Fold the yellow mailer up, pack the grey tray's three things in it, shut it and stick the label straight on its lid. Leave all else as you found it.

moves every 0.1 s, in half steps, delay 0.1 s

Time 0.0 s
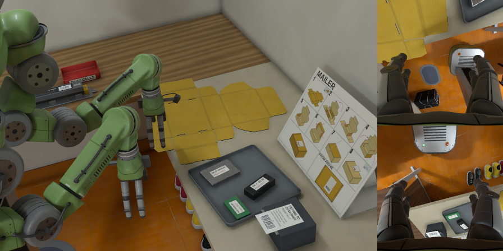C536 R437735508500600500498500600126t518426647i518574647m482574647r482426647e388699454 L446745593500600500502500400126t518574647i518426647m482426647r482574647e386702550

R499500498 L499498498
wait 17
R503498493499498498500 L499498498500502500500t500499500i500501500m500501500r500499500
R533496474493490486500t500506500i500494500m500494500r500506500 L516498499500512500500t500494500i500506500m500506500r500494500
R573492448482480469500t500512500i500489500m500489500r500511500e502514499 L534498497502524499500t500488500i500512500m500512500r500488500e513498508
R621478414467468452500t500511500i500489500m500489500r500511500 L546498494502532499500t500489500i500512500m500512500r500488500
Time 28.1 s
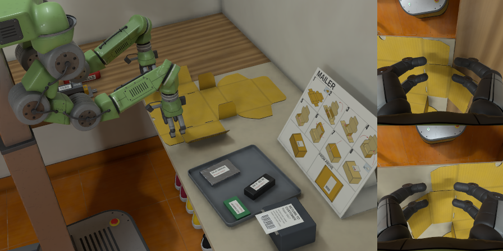C536 R457764621497599512470488594047t518469631i518532631m482531631r482468631e392709576 L431764704504599488470513594047t519532631i518469631m482468631r482532631e364720673

R494568499 L493570497
R497550499 L496552498
R497536499 L497536499
R497524499 L498526497
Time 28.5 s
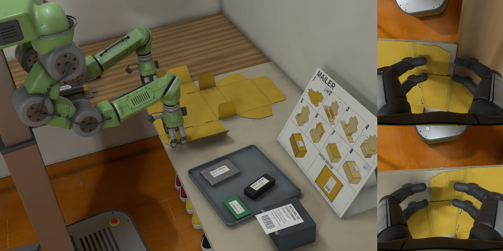C536 R456777621496599512470487594047t518469631i518532631m482531631r482468631e392714575 L430777704504599488470512594047t519532631i518469631m482468631r482532631e362725672

R496512505 L500512493
R495504510 L501504487
R493504514t500499500 L504504483
R493504514 L504502483
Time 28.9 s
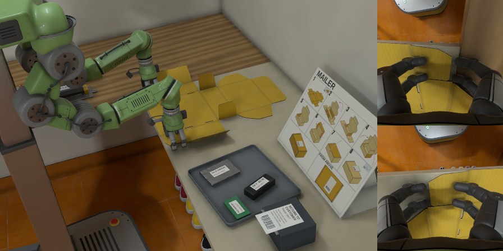C536 R456779622496599512470488595047t519469630i518532631m482531631r482468630e392714576 L430779703504599489470512595047t519532630i518469631m482468631r482532630e362725672

R495504510r500500501 L502502489t499500501
R496502505
R497498502r500502501 L499498496
R497492502t500503500 L499492496t500497501
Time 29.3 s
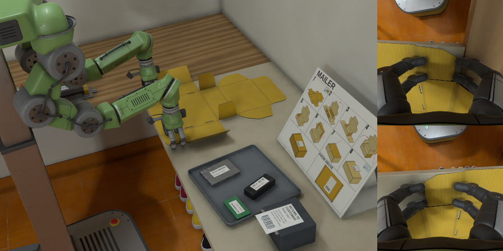C536 R456779623496599511470488595050t519466631i518532631m482531631r482466630e392714576 L431779701504599489470511595049t518534631i518469631m482468631r482533630e361725671

R497486502r500503501 L499486496t500497500
R498478504t500504500r500503500 L499478496t500496499r500498500
R497472507r500504500 L500472493500500500500
R494466509t500504499 L501468487t500495498
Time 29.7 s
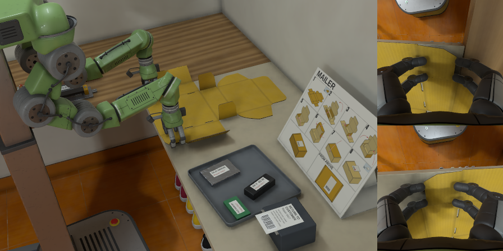C536 R456776624496599512470488594050t519466632i518532631m482531631r482467631e392713576 L431776701504599489470512595049t518534632i518469631m482468631r482533631e361724671

R493462514r500504499e504500502 L504464483r500497500
R491462520t500505498e506504506 L505462478
R491464527e510500508 L508464471t501494498
R490464533t500505498r500505499e511496510 L510466467t501494498r500497500
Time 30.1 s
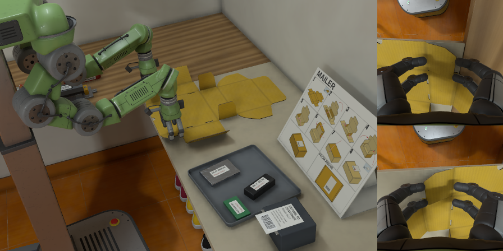C536 R454768626496599511470488595049t519467631i518532631m482531631r482467631e393712577 L432768698504599490470511595049t518534631i518469631m482468631r482532631e362720671

R486470538t500505499r500504499 L509474463
R485480539e506494506 L510482460e507514496
R486494540507500503500r500503500e503496505 L510494457492500498500t500496500e506522498
R484508541513500506500t499502501 L512508456483500496500t500501501
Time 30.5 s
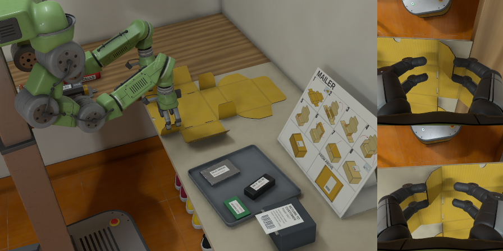C536 R452762633497599512470488595046t519470629i518532631m482531631r482470629e395711579 L434762691504599490470511595044t519529629i518469631m482468631r482532629e363721670

R484522541520500509500t499500503r500500502 L512522456478502495500
R486534540524500511500r500498504 L510536457473502496500t500504503r500500503
R487546535527500511500t500494506r500494506 L511548462471502495500t500507506r500502505
R493548533528500510500t500493505r500492505 L510556467470500494500t499510507r500508507
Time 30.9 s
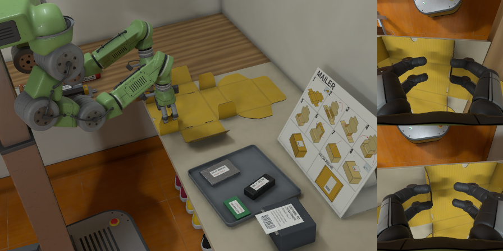C536 R449762641493597523470476592041t518475628i518532631m482531631r482475627e395712579 L436761684509597479471523593040t519524625i518468631m482468631r482524625e363720670

R494528530529500508500t500496502r500496501 L513532472472500490500t500503502
R488528525526500507500t500497501r500498499 L503530472473500491500t500500499r500502501
R488528518518500505500t501498500 L501528476482500495500
R492526513 L501524483r500502500
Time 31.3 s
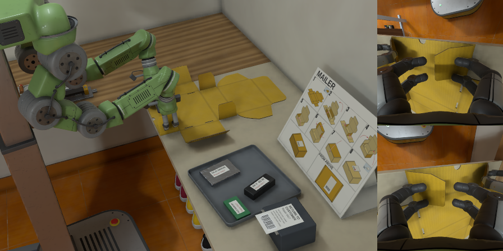C536 R448772649486590542473456585049t518468632i518532631m482531631r482468631e394717577 L439772676513590458473544585048t519532631i518468631m482468631r482532632e361725670

R495516508 L502516489
R498500501499500498500 L499500498502500499500
R503468486488500496500e501498502 L496468512509500503500
R509428470478502493500t500501501 L493432526522500507500r500500499
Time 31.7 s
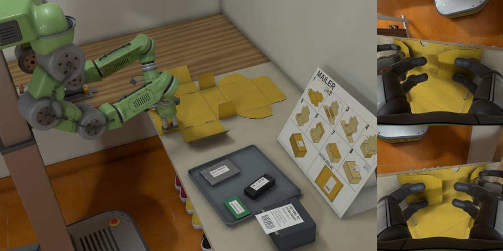C536 R447773649486590542472456586049t519467632i518532631m482531631r482468631e394718578 L439774675513590458473544586048t519532631i518468631m482468631r482533631e361725669

R519408459475500490500 L498412530529500508500
R528414451473500491500t500501499 L510414522531500511500r500499499
R548432442480500494500e531474518 L541430504530500514500
R567452437485500495500 L572452486529502519500
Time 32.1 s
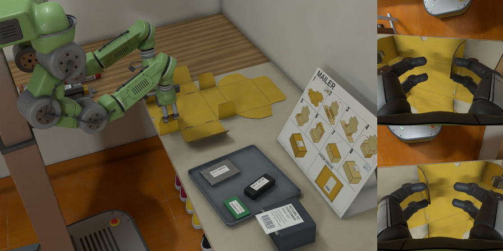C536 R451758642492596527471472591048t519468632i518532631m482531631r482468631e396712579 L439759681508596475471526592047t519532631i518468631m482468631r482533631e365718670

R581470438488500496500t500500499 L592466476529502519500
R587480439489500498500 L589470475527502516500
R585492440489500498500 L553480482517500508500
R584500443488500496500 L516490492
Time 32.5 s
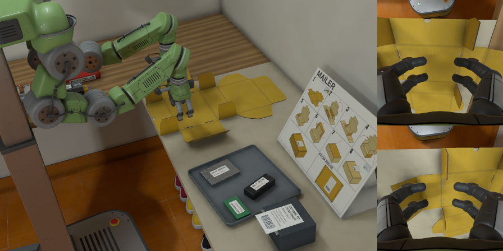C536 R470751627494598518470481594048t519468631i518532631m482531631r482468631e408707583 L458750677493600497470501595047t519532631i518468631m482468631r482532630e388705669

R581504445490500495500
R575502451491500494500
R549502468 L496500501500500500500
R518502488496500498500
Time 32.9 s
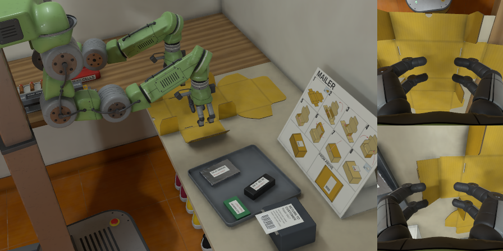C536 R487752616496599511470488594048t519468631i518532631m482531631r482468631e419706584 L458749677494600498470500595047t519532631i518468631m482468631r482532630e388706668

R501500497
L497498499
hold
hold
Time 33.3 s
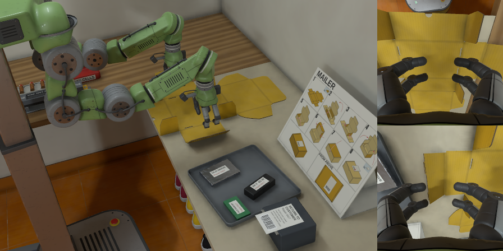C536 R488752615496599510469489595048t519468631i518532631m482531631r482468631e419707584 L458750677493600498470500595047t519532631i518468631m482468631r482532630e388706668

R499500503
R499500503
hold
hold
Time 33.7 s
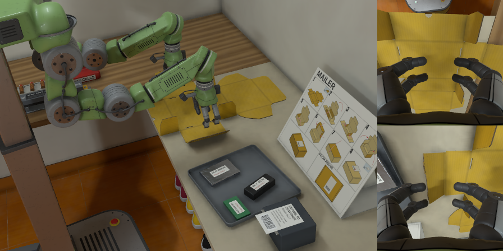C536 R488752616496599510469489595048t519468631i518532631m482531631r482468631e419707584 L458750677493600498470500595047t519532631i518468631m482468631r482532630e388706668

hold
Lt500501502i500498502m500498502r500501502
Lt500510510i500489510m500489510r500510510
Lt500524516i500474516m500474516r500526516
Lt500534514i500468514m500469514r500532514
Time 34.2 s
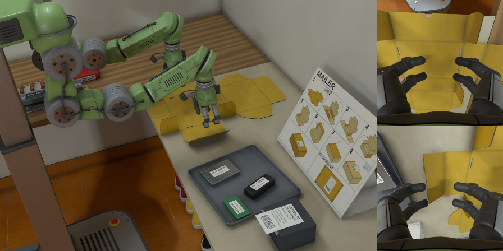C536 R488752616497599510469489595048t519468631i518532631m482531631r482468631e419707584 L458750677493600498470500595069t519542641i518457640m482457640r482543640e388706668

Lt500529506i500473507m500473507r500527507
Lt500518501i500481501m500481501r500518501
Lt500509498
Lt500504499
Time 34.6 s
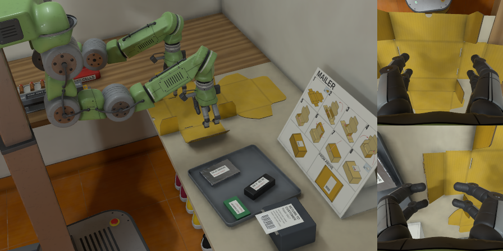C536 R488752616497599510469489595048t519468631i518532631m482531631r482468631e419707584 L458750677493600498470500595126t519572647i518427647m482427647r482573647e388706668

hold
hold
Rt500499502i500502502m500502502r500499502
Rt500491510i500510510m500511510r500490510
